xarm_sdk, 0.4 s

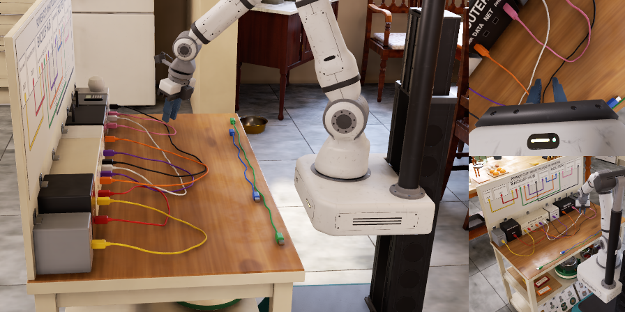R 527 -193 851, 22 -17 -96, -64 -77 -1, 22. Base. Camera 555 1654 1471, -11 -92 -37, -99 11 3
arm.set_servo_cartesian([526.7, -193.1, 850.9, -179.2, -15.9, -40.2])
arm.set_gripper_position(170)
base.move(0.0, 0.0, 0.0)

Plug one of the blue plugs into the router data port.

arm.set_servo_cartesian([456.9, -221.2, 850.7, -179.5, -15.4, -57.8])
